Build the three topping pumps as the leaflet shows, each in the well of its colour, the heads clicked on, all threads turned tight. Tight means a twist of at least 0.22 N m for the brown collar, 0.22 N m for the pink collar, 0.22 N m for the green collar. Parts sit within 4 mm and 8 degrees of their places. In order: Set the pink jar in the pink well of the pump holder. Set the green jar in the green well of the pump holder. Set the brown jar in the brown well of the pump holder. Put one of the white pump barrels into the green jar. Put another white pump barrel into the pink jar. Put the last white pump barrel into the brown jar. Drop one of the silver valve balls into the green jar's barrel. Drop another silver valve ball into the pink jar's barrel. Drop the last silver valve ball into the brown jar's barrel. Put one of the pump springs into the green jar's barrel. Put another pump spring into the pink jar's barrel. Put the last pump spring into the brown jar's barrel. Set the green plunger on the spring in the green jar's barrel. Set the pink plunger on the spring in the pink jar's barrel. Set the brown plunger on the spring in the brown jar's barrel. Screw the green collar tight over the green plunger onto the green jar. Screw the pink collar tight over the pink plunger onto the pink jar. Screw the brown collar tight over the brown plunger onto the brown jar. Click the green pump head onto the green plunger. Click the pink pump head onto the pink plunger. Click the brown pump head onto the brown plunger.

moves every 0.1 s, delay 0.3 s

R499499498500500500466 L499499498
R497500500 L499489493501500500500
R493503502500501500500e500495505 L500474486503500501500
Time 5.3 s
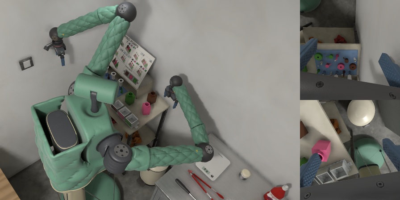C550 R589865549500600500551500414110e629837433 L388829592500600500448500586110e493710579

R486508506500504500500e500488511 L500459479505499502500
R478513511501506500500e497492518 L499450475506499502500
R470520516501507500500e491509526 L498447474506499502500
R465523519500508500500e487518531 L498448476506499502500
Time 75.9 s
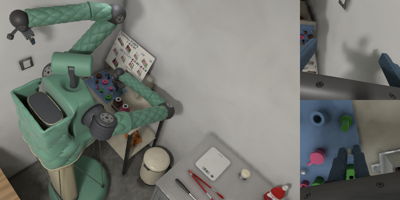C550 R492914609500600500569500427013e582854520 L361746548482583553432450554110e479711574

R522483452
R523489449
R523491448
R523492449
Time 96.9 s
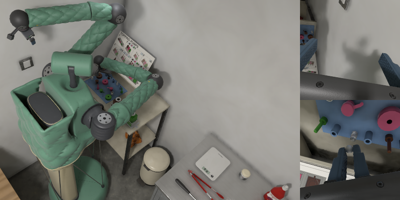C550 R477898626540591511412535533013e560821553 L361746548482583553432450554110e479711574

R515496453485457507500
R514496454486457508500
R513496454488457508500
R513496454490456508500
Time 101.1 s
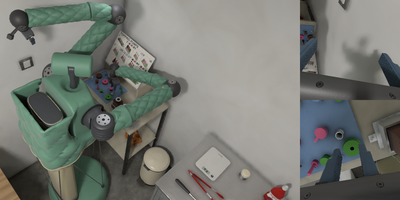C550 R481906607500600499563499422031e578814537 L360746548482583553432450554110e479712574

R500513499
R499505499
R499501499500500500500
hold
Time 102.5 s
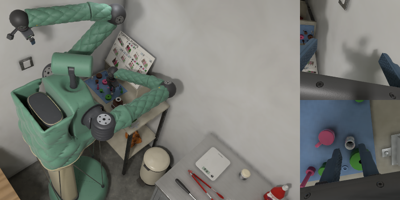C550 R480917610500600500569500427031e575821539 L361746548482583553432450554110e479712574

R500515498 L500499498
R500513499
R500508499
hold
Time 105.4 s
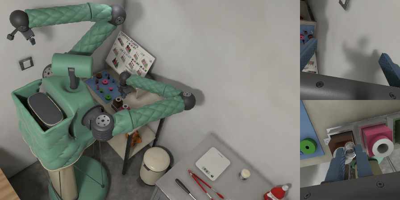C550 R507893570500600500569500427020e602803498 L361745548482583553432450554110e479712574

R526499457
R522499463
R517498472
R511500481
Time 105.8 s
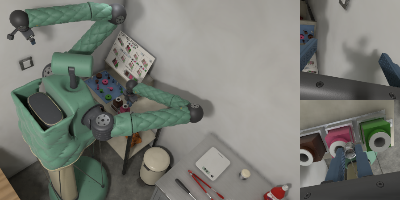C550 R519893552500600500569500427020e610802473 L361746547482583553432450554110e479711574

R505502490
R501502496e501500493
Re500499498
hold
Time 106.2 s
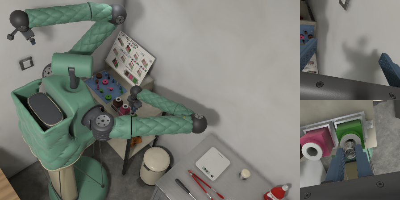C550 R525893543500600500569500428020e611802461 L361745547482583553432450554110e479711574

hold
hold
hold
hold
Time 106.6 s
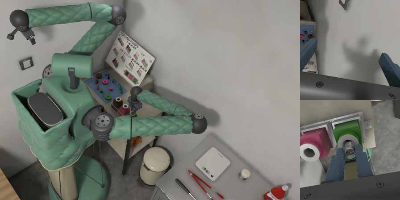C550 R525894543500600500569500427020e612802460 L361745548482583553432450554110e479713574

R497498501
R497498502
hold
hold
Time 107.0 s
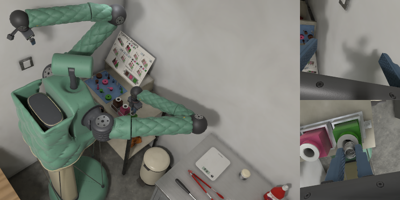C550 R525894543500600500569500427020e611802460 L361745547482583553432450554110e479713574

hold
R497503500
R496507500
R497510500
R498511500
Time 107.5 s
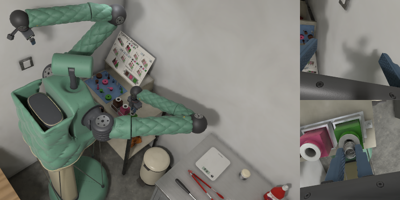C550 R525894543500600500569500427020e611802461 L361746548482583553432450554110e479713574

R499511500
R499509500
hold
hold
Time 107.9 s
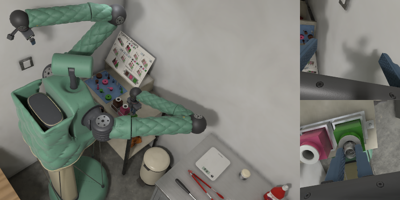C550 R524898543500600500569500427020e611805462 L361746548482583553432450554110e479713574

R499499500
hold
hold
hold
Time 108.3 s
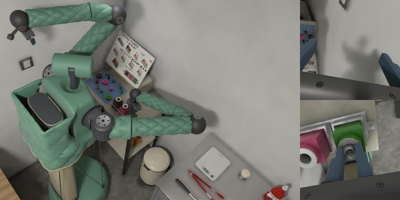C550 R525900543500600500569500427020e611806462 L361746547482583553432450554110e479712574

R498499500500500500510
hold
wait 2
R498495501
R498490502
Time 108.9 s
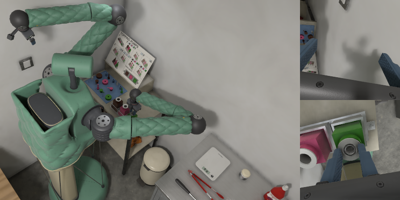C550 R524900543500600500569500427030e611807462 L361746548482583553432450554110e479713574

R494489509501500499500e499492510
R489493520502500498500
R482497534504500496500
R477499545504500495500
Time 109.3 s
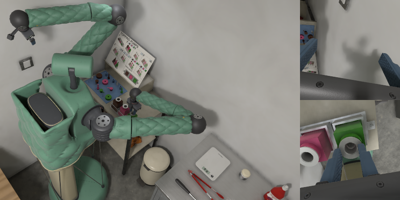C550 R524898544500600500569500427030e611806462 L361745547482583553432450554110e479713574

R473498551505500494500e486503563
R472498553506500494500e482499564
R472498552506500494500
R473498551506500494500
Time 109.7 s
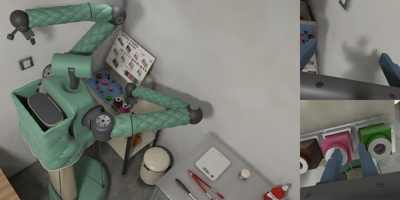C550 R515897561507600506569500427030e607805486 L361746548482583553432450554110e479712574

R472498552506500494500
R473498553506500494500
R473498552506500494500
R473498553506500494500
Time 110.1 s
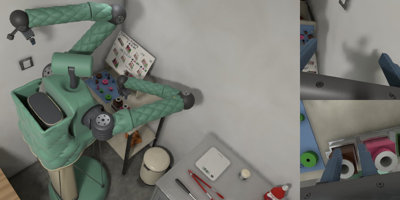C550 R504897583515598514569500427030e596805512 L361746548482583553432450554110e479712574

R474498552505500494500e466500547
R473498553506500494500e465499545
R474501552506499494500
R478506551506500495500
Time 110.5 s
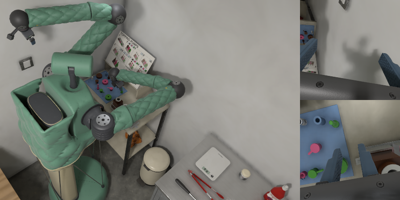C550 R492897605523595521569500427030e582806532 L361746548482583553432450554110e479712574

R486516547505500496500
R495528542504500496500
R504534531
R509534520502499499500
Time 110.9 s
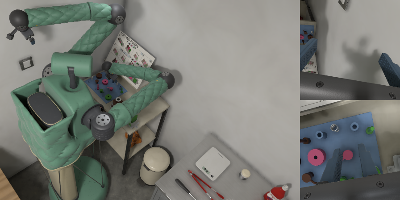C550 R483899624529592527569500427030e570806545 L360746548482583553432450554110e479712574

R510526510
R507517504501500500500
R504509501
hold
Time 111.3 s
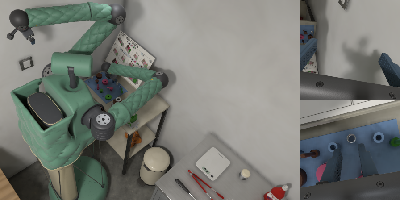C550 R485914636532590530569500428030e562816552 L361746548482583553432450554110e479712573

hold
hold
hold
hold
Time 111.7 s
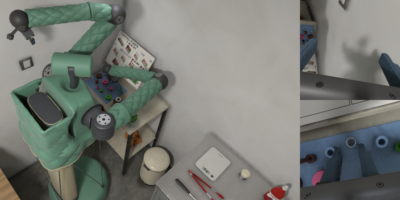C550 R486916637532590530569500427030e562817552 L360746548482583553432450554110e479712574

hold
R501498498
R502498497
hold
hold
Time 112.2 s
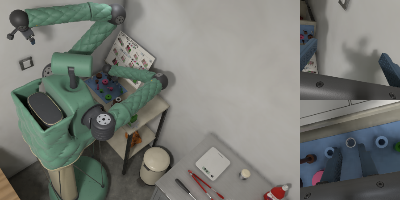C550 R486917637532590530569500427030e562817552 L361746548482583553432450554110e479712574

hold
R500503500
R502508502
R504513503
R506515504
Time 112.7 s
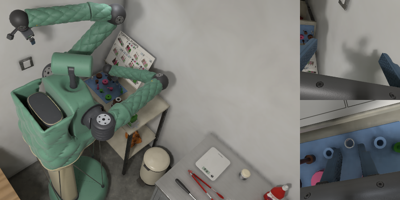C550 R486916637532590530569500427030e562817552 L361746548482583553432450554110e479712574

R505513503
R503507502
R501502500
hold
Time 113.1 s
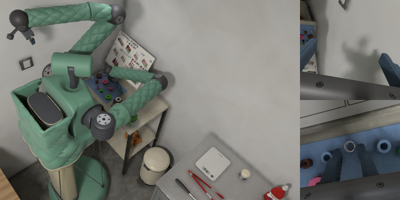C550 R488923639532590530569500427030e561821552 L361746548482583553432450554110e479712574

R500499498500500500488
hold
hold
hold
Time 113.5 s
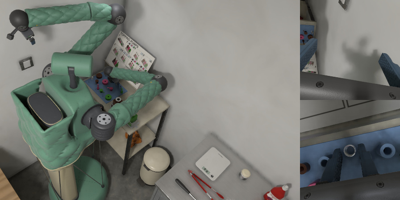C550 R489924639532590530569500427030e561822552 L361746548482583553432450554110e479712573

R499497499
R498492497500500500497
R495486494
R491475491
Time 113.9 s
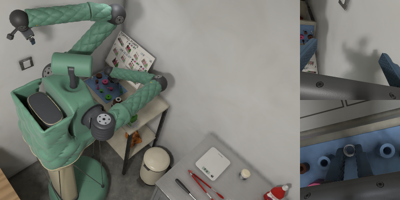C550 R489924639532590530569500427020e561822552 L361746548482583553432450554110e479712574

R488465488
R486459486
R486458483
R489460479
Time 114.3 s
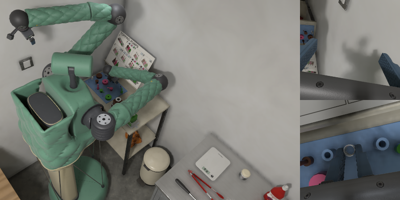C550 R485915636532590530569500428020e562816552 L361746548482583553432450554110e479712573

R494464472
R502469462
R509477454
R515487449
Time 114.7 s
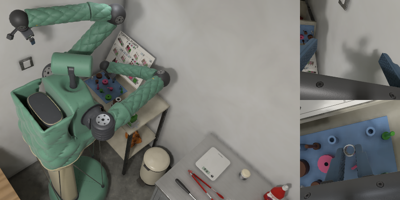C550 R481899628532590530569500428020e565806550 L360746548482583553432450554110e479712574

R520494447
R522498447
R522499447
R522499446
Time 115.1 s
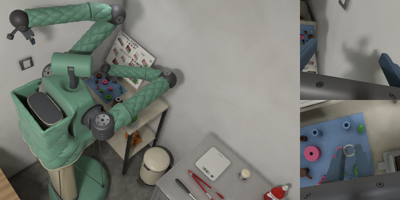C550 R487893608532590530569500428020e576801539 L361746548482583553432450554110e479712574

R522499446
R522499446
R522499446
R520499451
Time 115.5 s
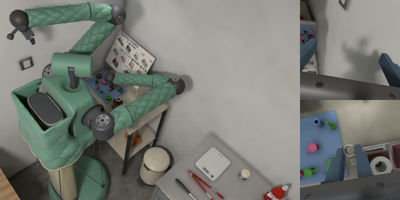C550 R497893587532590531569500428020e587799525 L361746548482583553432450554110e479712574

R518499455
R514499464
R511499473
R506501485
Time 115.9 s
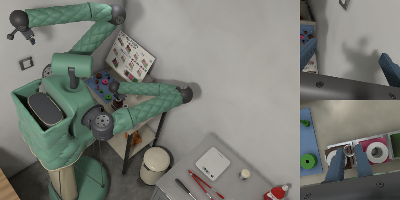C550 R506893566531590531569500428020e597798508 L361746548482583553432450554110e479712574

R503501493
R500501499
R499500500
hold
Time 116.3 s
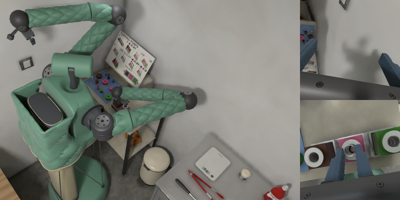C550 R510893558532590530569500428020e601798500 L361745547482583553432450554110e479712574

hold
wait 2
R498499501
R497499501
R497499501
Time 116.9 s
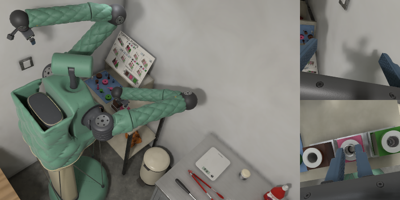C550 R510893558532590530569500427020e601799500 L361746548482583553432450554110e479712574

hold
hold
hold
R499502499
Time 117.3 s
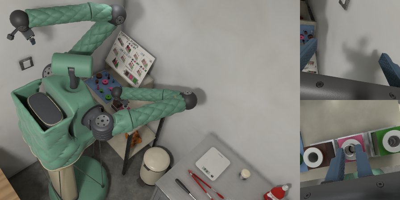C550 R510894559532590530569500427020e601799501 L361746548482583553432450554110e479712574

R498506499
R498509499
R498510500
R499509500
R499507500
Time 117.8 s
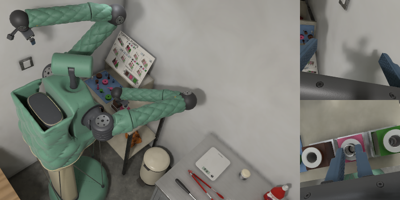C550 R510896559532590530569500427020e601801502 L361746548482583553432450554110e479712574

hold
hold
hold
R498499500500500500510
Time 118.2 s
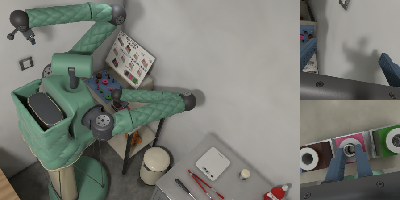C550 R510899559532590530569500427020e601803502 L361746548482583553432450554110e479712574

hold
R499499500
hold
R498496499
R495492498
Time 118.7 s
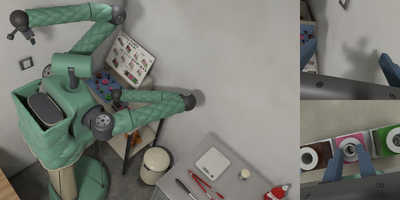C550 R509899559532590530569500427030e601804502 L361746548482583553432450554110e479712574

R491490502499498500500e497489506
R486492510498494500500e493488514
R479495522496490500500e487491525
R472498532494486500500
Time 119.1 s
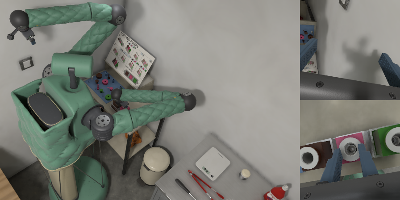C550 R509898558532590530569500427030e600803502 L361746548482583553432450554110e479712574

R467500540493483500500
R466500542493482500500
R464500544493481501500
R464500543493480501500
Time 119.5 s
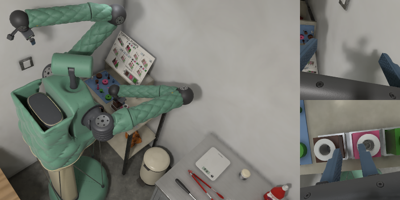C550 R501896566528592529578496437030e595799513 L361746547482583553432450554110e479712574

R466500542494480501500
R466500542495480501500
R466500542495480502500
R465500542495480502500
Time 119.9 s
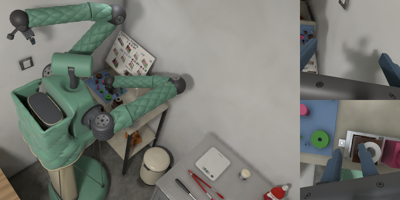C550 R485897586519595525593491465030e580796533 L361746548482583553432450554110e479712574

R465500543496480502500
R466500542497480502500
R466499541497480502500
R466499542497480502500
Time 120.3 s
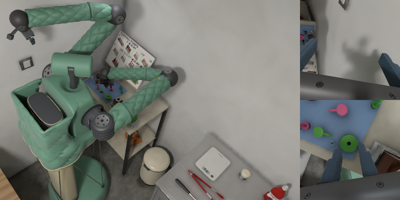C550 R472897602511597522599491490030e571796543 L361746548482583553432450554110e479712574

R467499541498480502500
R466499542499480503500
R466502542499480503500
R467507540499481503500
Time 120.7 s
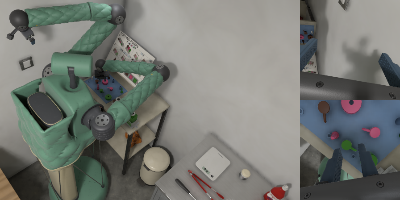C550 R456898622502598518597494522030e556800557 L360746548482583553432450554110e479712574

R470515537500483502500
R475526531500486502500
R482531522501491501500
R489530513501495501500
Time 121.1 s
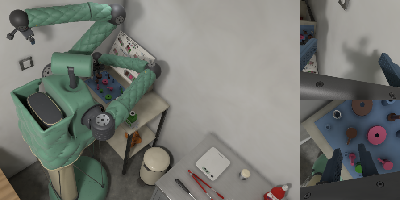C550 R441900639493599515587499549030e542808566 L361746548482583553432450554110e479712574

R494524506
R499516501
R499508500
hold
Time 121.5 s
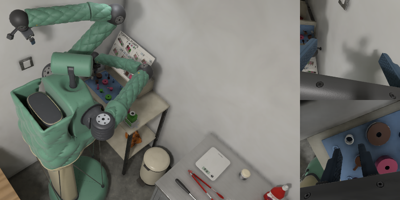C550 R434913648490599513581500559030e535818569 L360746548482583553432450554110e480712573

hold
R500499498
hold
hold
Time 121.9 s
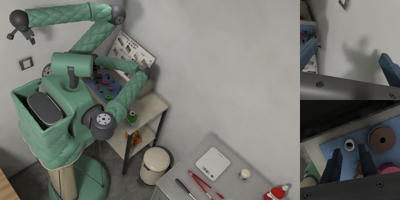C550 R434916648490598514581500559030e534819569 L361746548482583553432450554110e480712573

hold
R501498498
R502498497
hold
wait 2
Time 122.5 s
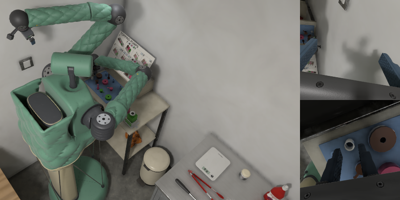C550 R434917648490598514581500559030e534819569 L361746548482583553432450554110e480712573

R499502499
R498507499501500501500
R497513499
R498515499
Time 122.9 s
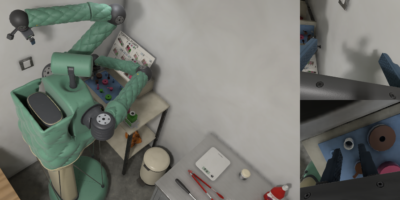C550 R434917648490598514581500559030e534820569 L361746548482583553432450554110e480712573

R498512500501500500500
R499508500
hold
hold
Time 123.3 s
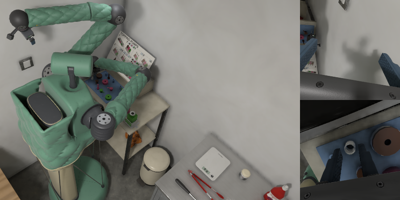C550 R433923648489598515581500559030e533824569 L361746548482583553432450554110e480712573

hold
R500499499500500500488
hold
hold
hold
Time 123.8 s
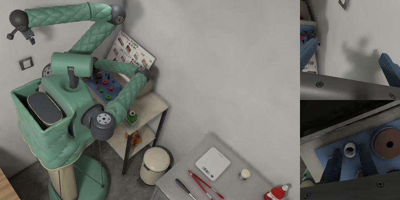C550 R433924648489598515581500559030e533824569 L361746548482583553432450554110e480712573

R500494498
R500488497500500500497
R502478495
R504466492
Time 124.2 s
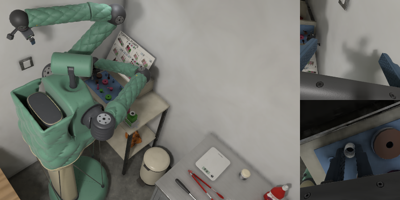C550 R433924648489598515581500559020e533824569 L361746548482583553432450554110e480712573

R508457488500501500500
R512457484500503500500
R518461476500506500500
R525468468499509500500e531475481 Le506508506
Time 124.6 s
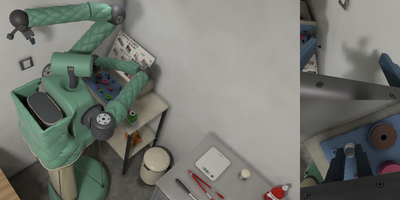C550 R434914646489598515581500559020e536819569 L361746548482583553432450554110e480712573

R531477460499512500500
R534487456499513500500
R536492454499514500500
R536494453499515500500
